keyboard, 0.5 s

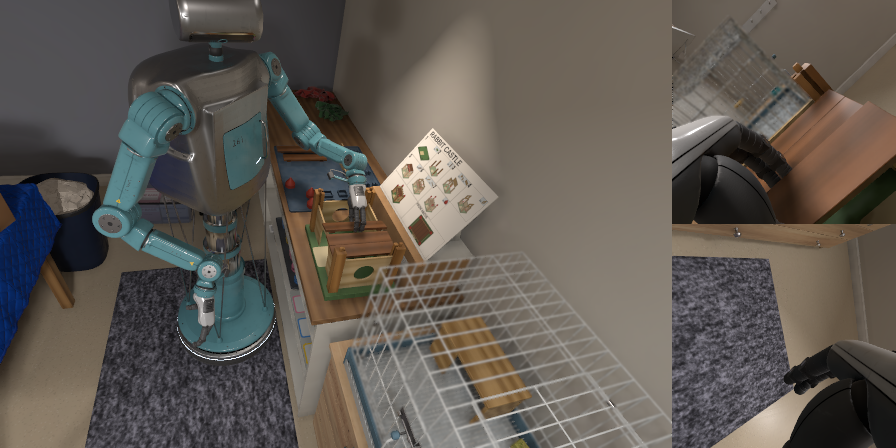R -299 1042 641, -56 83 4, 46 35 -81, 96, tips 15 -12 123, 21 106 124, 4 106 125. L 187 800 936, 7 97 -25, -23 26 94, 47, tips 15 -16 125, 21 -78 125, 4 -79 125. Base. Camera 1774, 10 65 75, 99 -15 0

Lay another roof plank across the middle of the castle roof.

L> z8 thumb -1 19 2 index 0 -13 1 middle 0 -10 1
